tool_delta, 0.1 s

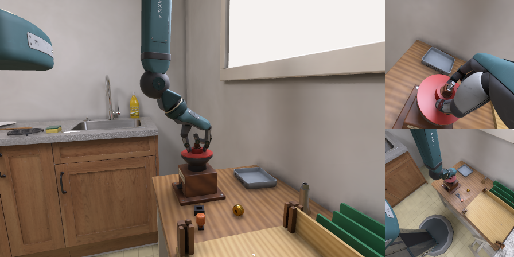R 10 191 666, -2 96 27, 100 0 8, 17, tips 15 26 124, 16 71 125, 6 44 70. Base. Camera 1189, 0 19 98, 100 1 0

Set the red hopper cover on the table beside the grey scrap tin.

R506500478500500500485t500505499i500494499m500500498
